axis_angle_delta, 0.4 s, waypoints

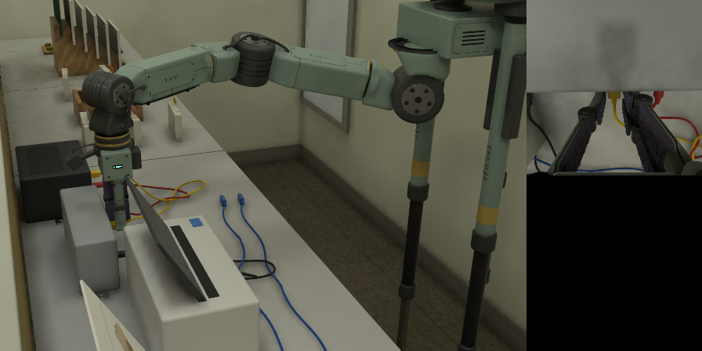R 880 49 65, -1 0 -100, -2 -100 0, 21. Base. Camera 1047 1262 666, -32 -86 -39, -94 35 1

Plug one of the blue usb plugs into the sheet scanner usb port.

position: -0.2 0.0 0.8; rotation: -0.71 -0.70 -0.03 0.3; gripper: 2.7
base: 0.0 0.0 0.0
